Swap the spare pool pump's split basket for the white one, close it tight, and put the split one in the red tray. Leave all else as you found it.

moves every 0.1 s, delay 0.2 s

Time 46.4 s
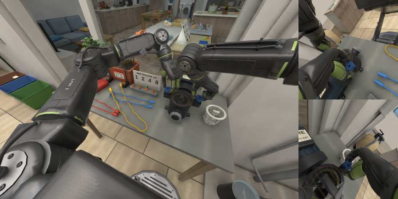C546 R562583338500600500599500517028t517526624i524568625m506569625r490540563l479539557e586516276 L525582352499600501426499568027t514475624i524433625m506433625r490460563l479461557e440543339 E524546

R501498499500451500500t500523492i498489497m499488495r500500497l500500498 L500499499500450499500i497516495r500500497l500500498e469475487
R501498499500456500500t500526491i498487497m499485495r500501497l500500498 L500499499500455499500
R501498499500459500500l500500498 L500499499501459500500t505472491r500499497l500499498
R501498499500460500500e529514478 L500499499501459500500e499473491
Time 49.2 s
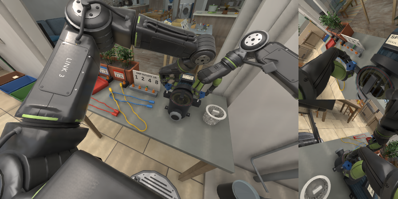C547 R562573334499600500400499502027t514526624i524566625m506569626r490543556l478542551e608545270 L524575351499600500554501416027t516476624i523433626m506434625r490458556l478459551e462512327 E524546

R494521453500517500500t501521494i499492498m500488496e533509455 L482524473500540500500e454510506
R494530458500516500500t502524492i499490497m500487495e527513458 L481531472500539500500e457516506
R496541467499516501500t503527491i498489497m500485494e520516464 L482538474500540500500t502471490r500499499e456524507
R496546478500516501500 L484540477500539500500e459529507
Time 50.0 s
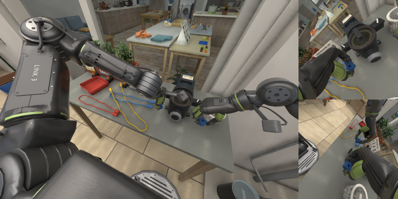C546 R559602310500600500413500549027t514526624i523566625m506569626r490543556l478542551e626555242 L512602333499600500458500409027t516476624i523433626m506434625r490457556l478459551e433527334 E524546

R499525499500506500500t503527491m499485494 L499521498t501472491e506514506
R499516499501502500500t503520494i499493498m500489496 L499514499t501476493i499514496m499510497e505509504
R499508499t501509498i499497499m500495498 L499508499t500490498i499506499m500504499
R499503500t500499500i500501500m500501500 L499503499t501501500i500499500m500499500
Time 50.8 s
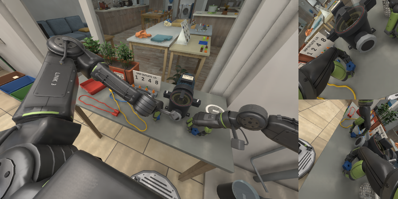C546 R558616310500600500418499557032t514523624i524568625m506571626r490543556l478542551e626561241 L511614332500600500458500409032t516479624i523431626m506432626r490457556l478459551e435534336 E524546

Rm500502499r500498506l501498506 Lt499502500m500495500r500502507
Rr500499504l500499504
R499499500l500500503 L499499500t500499500i500501499r500500503l501500502
R498499500r500500502l500500502 L498500501r500500502
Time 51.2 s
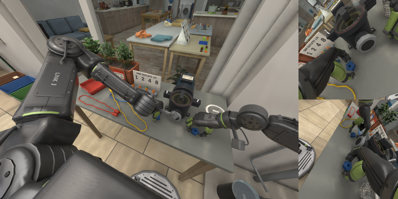C546 R558616310500600501418499557044t515517624i524576625m506577625r490541561l478540556e626561241 L511614332500600500458500409045t515484624i524423626m506423625r490459562l478461556e435534336 E524546

Rr500500502 Lr500500502l500500502
Rr500500502 L499499499r500500502l500500502
Rt500501500r500500502l501500501
hold
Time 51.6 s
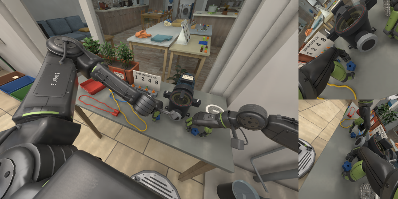C546 R558616310500600500418499557044t515517624i524576625m506576625r490541564l478539558e626561242 L510615332500600500458500409044t515483624i523424625m506423625r490460565l478461558e435534336 E524546

R500495499t500505500i500496500m500496500l501500501 L500495499
R500486499r500500501 L500487499
R500474499t500504500i500496500m500496500 L498478501500505500500t500491500i500508500m500510500
R499462500500498500500t500501500i499500500m501500500 L494469504500516500500t500495499i500501500m500502499
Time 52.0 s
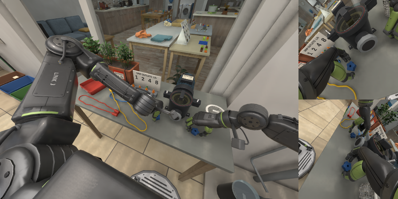C546 R558613310500600501418499557038t515520624i524573625m506573625r490541566l479539559e626560241 L510612332500600500458500409044t515483624i523424625m506423625r490459566l478461559e434533336 E524546

R497455503500497499500t501508499i499497500m500497500r500500499l500500499 L489463508500524500500t500499500i500501500m500502500e452485477
R494455508499496499500t500501500i500500501m500500501r500499500l500499500 L483464513500528500500t500497500i500504500m500505500e447491472
R492458514499496500500t501510498i500495499m500494499r500500499l500500499 L479466517500529500500t500498500i500504500m500504500
R489464521500496500500t500503500i500498500m500498500r500500501l500500501 L479469518500528500500t500497500i500504500m500505500
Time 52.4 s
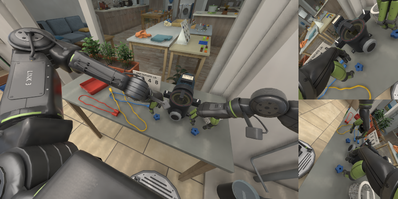C546 R557595312500600500416500554030t516526624i523571625m506571625r490540565l479539559e625552245 L506598336499600500432500427034t515478624i524428625m506429625r490459566l478461559e416527327 E524546

R487470526500496500500t499497501i501500500m500499500 L481470517500527500500t500497500i500503500
R484475531500496500500i500502501m500502501e480485534 L481470517500527500500e478516488
R481479537500497500500 L479468517500528500500t500495499m500503499
R479482541500497500500t500499500m500501500 L480471514500527500500t500498500m501500500
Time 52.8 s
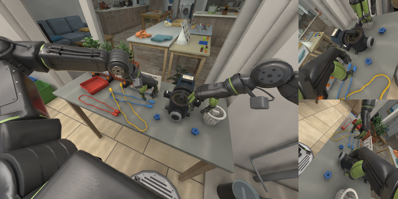C546 R552581324499600500412499548029t515525624i524570625m506569625r490540566l479539560e619546257 L498584344500600500408500460026t515474624i524433625m506433625r490459566l478461559e401532319 E524546

R478484541500496500500 L486477509501521500500t500493499i500503500m500504499r500500499
R481489536501496500500 L492485505501514500500t500501501i500500501m500499501r500501500
R489500523501498500500 L497493501
R495506511501499500500 Li500499500r500500501
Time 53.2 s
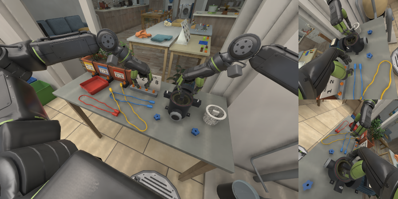C546 R543575342500600500410500543031t515524624i523570626m506570625r490540566l479539560e605543273 L491575349501600500400501490019t515469624i524435625m506436625r490460565l478461559e399535317 E524546

R499505503 L501499498500500501500m500499500
L501499498
hold
hold
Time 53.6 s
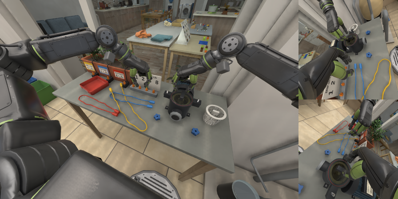C546 R542577345500600500409500542031t515524624i523570626m506570625r490540566l479539560e602544276 L491574349500600500400500491023t515473625i524434625m506434626r490460566l478461559e400534318 E524546

hold
hold
R502498498 L501500499
hold
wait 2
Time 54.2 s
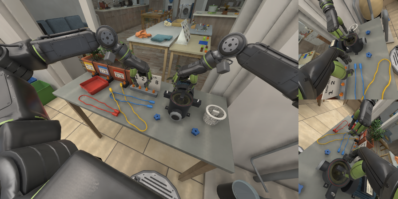C546 R542577345500600500410500543031t515524624i523570626m506570625r490540566l479539560e603544276 L491574350500600500400500491023t515473625i524434625m506434626r490460566l478461559e400534318 E524546

R505505501
R509511503500501500500
R508514502
R504515500e502505499
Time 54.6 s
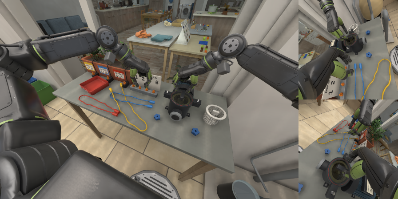C546 R544580346500600500410500543031t515524624i523570626m506570625r490540566l479539560e603546275 L491574350500600500400500491023t515473625i524434625m506434626r490460566l478461559e400534318 E524546

R501514499
R500511499t500505500i500494500m500495500
R500507499
Rt500505500i500494500m500495500
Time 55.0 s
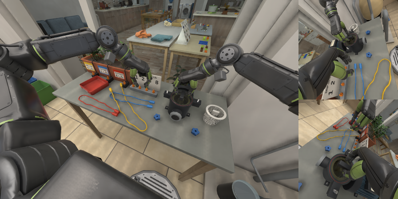C546 R545586346500600500410500543029t515525624i523569626m506569625r490540566l479539560e604548275 L491574350500600500400500491023t515473625i524434625m506434626r490460566l478461559e400534318 E524546

R501500498t500504500i500494500m500495500
Rt500499500i500494500m500495500
Ri500494500m500495500
Ri500498499m500495500
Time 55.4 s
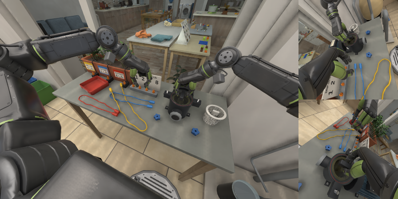C546 R545587346500600500410500543017t515529625i524561626m506562625r490540566l479539560e604549275 L491574350500600500400500491023t515473625i524434625m506434626r490460566l478461559e400534318 E524546

Rt500506499i500497499m500499499r500500499l500500499
Rt501513497i499494498m500497498r500500497l500500498
R501498499t502518495i498491497m499494497l501500497
R500492499m499493497r500500497
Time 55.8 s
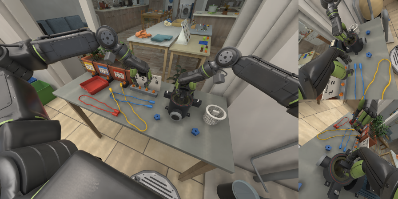C546 R545587346500600500410500543015t515530624i524559626m506559625r490540565l478539559e604549275 L491574350500600500400500491023t515473625i524434625m506434626r490460566l478461559e400534318 E524546

R500485499t502517495i498490496m500492496r500500497l501501497
R500480498r500500497
R501479498m500493497r500500497l500500498 L502499498500499500500
R504475496r500500497l500500498 L511500497500494500500
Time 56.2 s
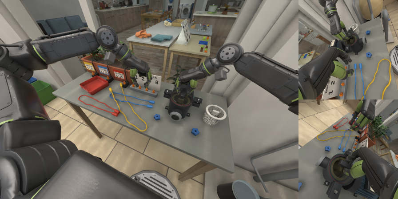C546 R545582346500600500410500543013t515530624i523558625m507558624r490540561l479540555e603547275 L491574350500600500400500491023t515473625i524434625m506434626r490460566l478461559e400534317 E524546

R509473492 L522501497500489500500
R521478482r500501497l500501498e515489484 L534502496500482500500
R533487472e525493474 L545504495500476500500
R539496467500500499500 L550504494501473500500e543465513
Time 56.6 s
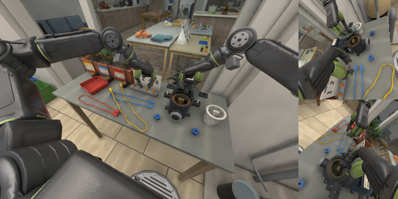C546 R551571341500600501410499543013t515530624i523558625m507559625r490541558l479541553e607542272 L503576348500600500404499470024t515473625i524434625m506434626r490460566l478461559e405530320 E524546

R540501466r499501499l500501499 L552504494501472500500
R539502466 L551504495500471499500
R538502466 L551506496500471499500
R536501468r500502499 L549506495500472500500e571477503
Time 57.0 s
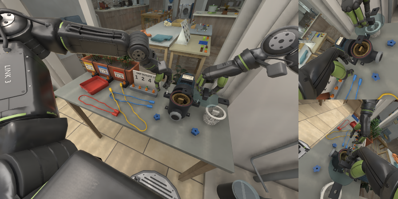C546 R567572326500600501410500543013t515530624i523558625m507559625r490542556l478542551e619544256 L524578347499600500425499434024t515473625i524434625m506434626r490460566l478461559e427515326 E524546

R534501470499500500500 L545506495500474499500e568483498
R527500476 L531509496501478499500
R518500484 L515513498501483499500
R507500493 L503509500500491499500
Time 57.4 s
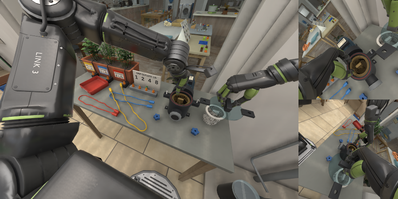C546 R580573315500600500410499543013t515530624i523558625m507559625r490543556l478542551e625547242 L540582345499600500450500413024t515473625i524434625m506434626r490460566l478461559e454508326 E524546

hold
hold
R499498499 L499499499500500500500
hold
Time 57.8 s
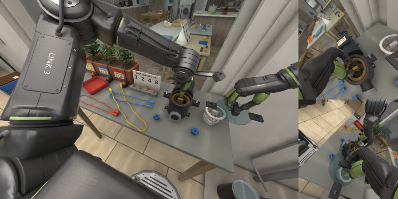C546 R582573313500600500410500543013t515530624i523558625m507559625r490543556l478542551e626547240 L541584345500600500458500409024t515473625i524434625m506434626r490460566l478461559e458509326 E524546

hold
R498498500
R497498500 L498499499
hold
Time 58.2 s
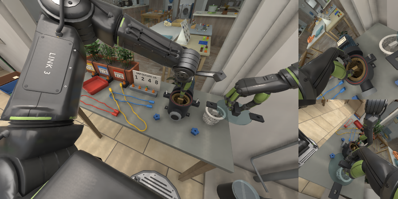C546 R582573313500600500410500543013t515530624i523558625m507559625r490543556l478542551e626547240 L541584345500600500458500409024t515473625i524434625m506434626r490460566l478461559e458509326 E524546

hold
hold
L499506499
L499513498
L499516498
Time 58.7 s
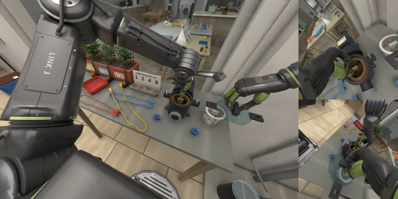C546 R582573313500600500410500543013t515530624i523558625m507559625r490543556l478542551e626547240 L541585345500600500458500409024t515473625i524434625m506434626r490460566l478461559e458509326 E524546

L500514498
L499512499
L499509499t500494500i500505500m500506500
L499505500
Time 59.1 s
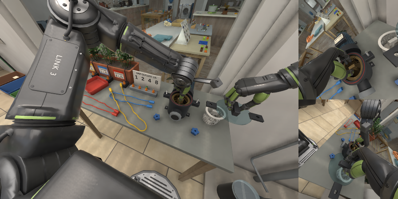C546 R582573313500600500410500543013t515530624i523558625m507559625r490543556l478542551e626547240 L542592344500600500458500409024t515473625i524434625m506434626r490460566l478461559e460512328 E524546

L498503500t500495500i500505500m500506500
Rt501518495m499494498 Lt500495500i500505500m500506500
Lt500495500i500505500
Lt500498499i500501500m500502499
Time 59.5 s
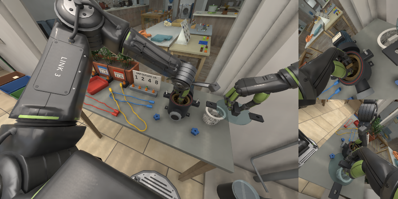C546 R582573313500600500410500543013t515530624i523558625m507559625r490543556l478542551e626547240 L542594345500600500458500409012t515467625i524439625m506440626r490460566l478461559e461513329 E524546

Lt500491496i499503498m499504497r500500498l500500499
L499499499t501485494i499506497m499507496r500500497l501500497
Lt501484494i499507497r500500497
L499497499500501500500m500508497r500500497l501499497
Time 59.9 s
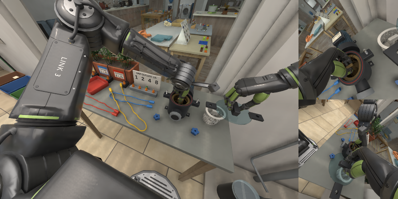C546 R582573313500600500410500543013t514531624i523558625m506559625r490543556l478542551e626547240 L541594345500600500458500409008t515465624i523441625m506442625r490460565l478461558e461513329 E524546

L499488499r500500497e498493496
L499477500m500508496r500500497l500500498e495488493
L499468499r500500497l500500498e492487492
L498463499e491487492
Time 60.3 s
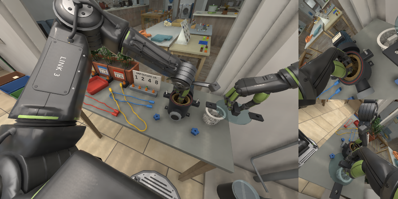C546 R582573313500600500410500543013t514531624i523558625m506559625r490543556l478542551e626547240 L542591344500600500457500410007t515464624i524442625m506442625r490460561l479460555e460510327 E524546

L498461500r500499497l500499498e491487492
L498461500e491488492
L494457502e487488491
L485456505r499499499l500499499e481490491
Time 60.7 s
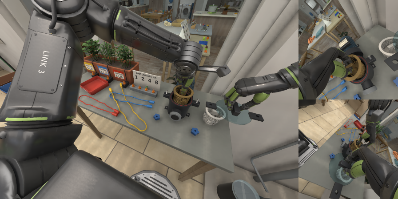C546 R582573313500600500410500543013t514531624i523558625m506559625r490543556l478542551e626548240 L541575345500600500457500410007t515464624i524442625m507442625r491459558l479459552e456505323 E524546

Rt503517495i499490497m500493497 L471466511e469495495
R498498500 L458481516e460502499
L451495519r500499499e455509501
L450505520e455515501
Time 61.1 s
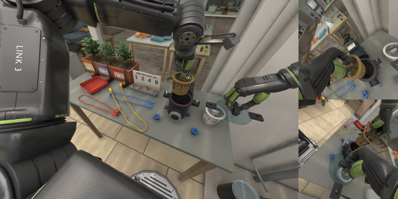C546 R582573313500600500410500543013t514531624i524558626m506559625r490543556l478542551e626547240 L533560349500600500457500410007t515464624i524442625m507442625r490458557l478458551e442502321 E524546

L451510520e456518499
L451510520e457520497
L451510519500499500500e459522495
L451510519e460524493
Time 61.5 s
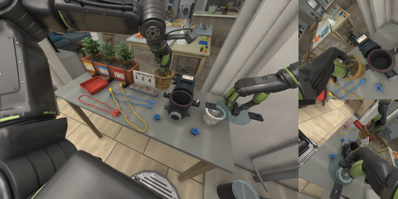C546 R582573313500600500410500543013t514531624i524558626m506559625r490543556l478542551e627547240 L509563359500600500457500410007t515464624i524442625m507442625r490458556l478458551e422510320 E524546

L451510519
L451510519e464533493
L452511519
L451511520
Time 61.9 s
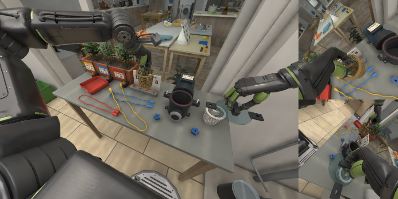C546 R582573313500600500410500543013t514531624i524558626m506559625r490543556l478542551e627547240 L490567367500600500458500409007t515464624i524442625m507442625r490458556l478458551e405522317 E524546

L451510519
L452510519
L452509519
Rt504517494 L452509519
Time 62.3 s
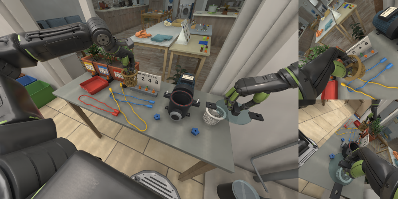C546 R582573313500600500410500543013t514531624i524558626m506559625r490543556l478542551e627547240 L469572376501600500458500409007t515464624i524442625m507442625r490458556l478458551e393535312 E524546

L452509519
L452509519
L452509518
L452510518
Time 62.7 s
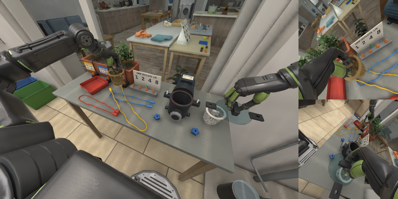C546 R582573314500600500410500543013t515531624i524558626m506559625r490543556l478542551e627547240 L448577385501600500457500410007t515464624i524442625m507442625r490458556l478458551e387544306 E524546

L452510519
L452510519
L453509519501499501500
L453508518
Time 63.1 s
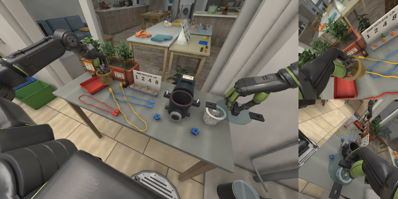C546 R582573314500600500410500543013t515531624i524558626m506559625r490543556l478542551e627547240 L427582394501600500457500410007t515464624i524442625m507442625r490458556l478458551e386547305 E524546

L454508518e507492510
L457508517
L466504513
L475504508
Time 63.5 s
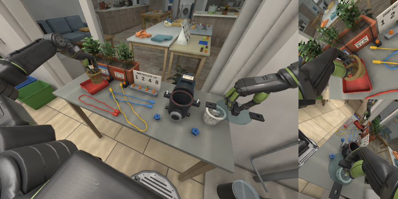C546 R582573314500600500410500543013t515531624i524558626m506559625r490543556l478542551e627547240 L404587404501600500458500409007t515464624i524442625m507442625r490458556l478458551e389545308 E524546

L488501504
hold
hold
hold
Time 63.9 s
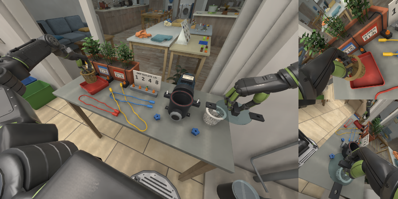C546 R582573313500600500410500543013t515531624i524558626m506559625r490543556l478542551e627547240 L397588407500600500458500409007t515464624i524442625m507442625r490458556l478458551e391545311 E524546

hold
Rt502517495i497489496
hold
hold
hold
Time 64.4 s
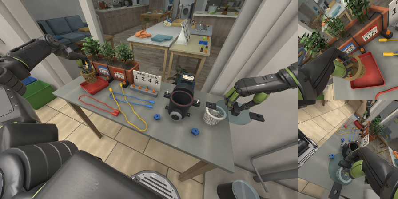C546 R582573313500600500410500543013t515531624i523559626m506559625r490543556l478542551e627547240 L397588407500600500458500409007t515464624i524442625m507442625r490458556l478458551e391545311 E524546

L500507498
L499517498
L499521498
L499518499
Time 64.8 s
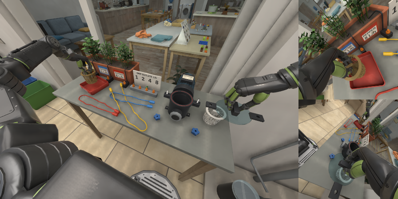C546 R582573313500600500410500543013t515531624i523559626m506559625r490543556l478542551e627547240 L397592407500600500458500409007t515464624i524442625m507442625r490458556l478458551e390546311 E524546

L500515499
L501511498t501489496i499505498m499506497
L501506498t500496499i500502499m500502499
L500502498t500501500i500499500m500499500
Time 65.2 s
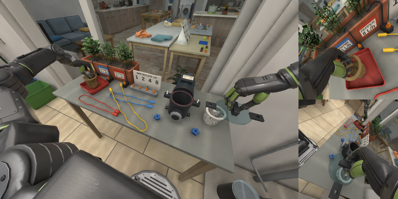C546 R582573313500600500410500543013t515531624i523559626m506559625r490543556l478542551e627547240 L397600407500600500458500409007t516464624i524442625m507442625r490458556l478458551e390548311 E524546

Lt500503500i500497500m500497500
Lt500505500i500495500m500495500
L500499499t500507500i500493500m500492500r500500503l501502502
Lt500505500i500496500m500494500r500501504l500501503
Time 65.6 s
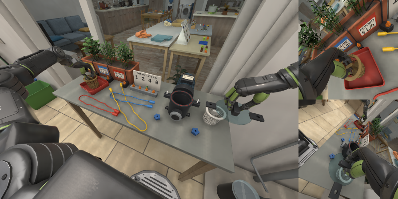C546 R582573313500600500410500543013t515531624i523559626m506559625r490543556l478542551e627547240 L397601407500600500458500409013t515468624i524438625m507439625r490458556l478458551e390548311 E524546

Lr500500505l500502506
Li500500501r500500504
Lt500500501r500500503l500500503
Lr500500502l501500502
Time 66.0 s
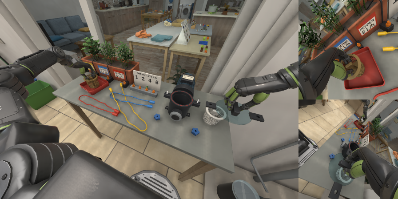C546 R582573313500600500410500543013t515531624i523559626m506559625r490543556l478542551e627547240 L397601407500600500458500409023t515472624i524434625m507433625r490458562l478461557e390548311 E524546

L501493499r500500502
L501482499
L505470497r500501501l500500501
L512461494r500501501
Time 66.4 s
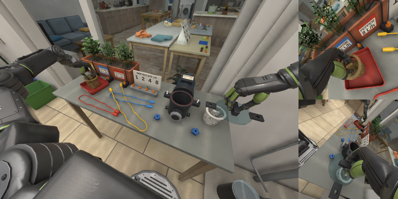C546 R582573313500600500410500543013t515531624i523559626m506559625r490543556l478542551e627547240 L397598407500600500458500409023t515472625i524434626m507433625r490458564l479461559e390548311 E524546

L524462489
L538473484r500501501
L548484481e492501488
L551492479e494500491
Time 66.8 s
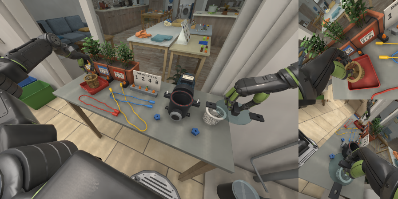C546 R582573313500600500410500543013t515531624i523559626m506559625r490543556l478542551e627548240 L410583402500600501458501409023t515472625i524434626m507433625r490460566l479461559e388546307 E524546

L552495479
Rt501517495m499494498 L552496478
L551495478
L552495479
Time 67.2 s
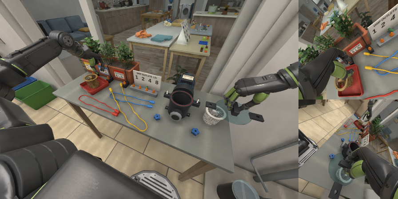C546 R582573314500600500410500543013t515531624i523559626m506559625r490543556l478542551e627548240 L429581394499600501458500409023t515472625i524434626m507433625r490460566l479461559e386547305 E524546

L552495479
L552495478e509487510
L552496478e512483512
L552495479e516481515
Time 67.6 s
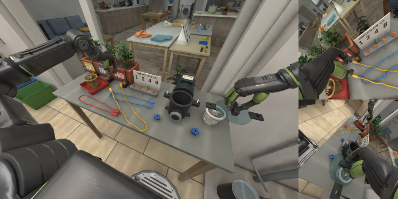C546 R582573314500600500410500543013t514531624i523558626m506559626r490543556l478542551e627548240 L451580384499600501458500409023t515472625i524434626m507433625r490460566l479461559e388543308 E524546

L551495479499499499500e519481517
L551495478e523479518
R506499497 L551495479e526477518
R516499494 L551495479500500500500
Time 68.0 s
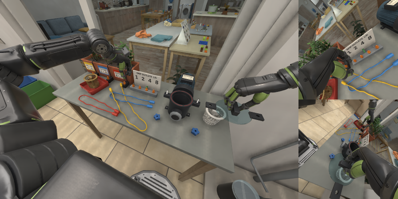C546 R582573314500600500410500543013t514531624i523558626m506559626r490543556l478542551e627547240 L474578375500600500459500409023t515472625i524434626m507433625r490460566l479461559e397534315 E524546

R526498491 L552495478
R534498488e505500482 L552495478
R538499487e504498483 L551495478
R539499487 L551496478e544479513
